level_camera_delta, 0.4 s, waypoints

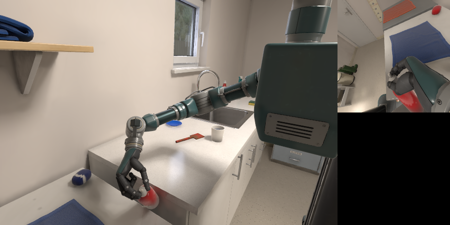R -73 391 458, 62 57 -53, -77 32 -55, 17, tips 17 28 124, 23 58 126, 6 61 125, -10 43 55, -22 42 51. Camera 1375, 1 29 96, 100 -3 0

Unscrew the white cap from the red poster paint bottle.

R504507506498486490486t504541480i497477489m499478489r500500500l500500500
